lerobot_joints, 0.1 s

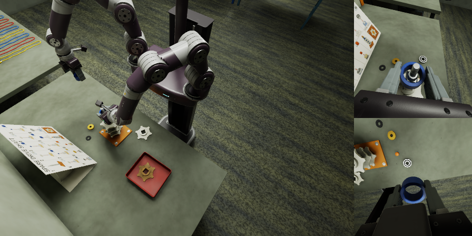R joints 38 9 25 109 1 37 -37, 325 -395 315, 0 1 -100, -3 -100 -1, 47. L joints -27 19 68 64 -87 -48 -144, 391 -165 241, -2 -82 -57, -100 2 0, 47. Torso joints 802. Base. Camera 585 408 1001, -45 -27 -85, -57 82 4
{"right_j1.pos": 38.1, "right_j2.pos": 9.1, "right_j3.pos": 24.9, "right_j4.pos": 108.8, "right_j5.pos": 0.7, "right_j6.pos": 37.2, "right_j7.pos": -37.0, "right_grip.pos": 50, "left_j1.pos": -26.9, "left_j2.pos": 19.0, "left_j3.pos": 68.2, "left_j4.pos": 63.7, "left_j5.pos": -87.3, "left_j6.pos": -48.1, "left_j7.pos": -143.6, "left_grip.pos": 50, "t1.pos": 801.6, "forward.pos": 0.0, "left.pos": 0.0, "turn_left.pos": 0.0}

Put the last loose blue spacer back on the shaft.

{"right_j1.pos": 38.1, "right_j2.pos": 9.2, "right_j3.pos": 24.9, "right_j4.pos": 108.7, "right_j5.pos": 0.6, "right_j6.pos": 37.2, "right_j7.pos": -37.0, "right_grip.pos": 39, "left_j1.pos": -26.8, "left_j2.pos": 22.5, "left_j3.pos": 69.0, "left_j4.pos": 61.0, "left_j5.pos": -85.8, "left_j6.pos": -48.2, "left_j7.pos": -145.9, "left_grip.pos": 39, "t1.pos": 801.5, "forward.pos": 0.0, "left.pos": 0.0, "turn_left.pos": 0.0}
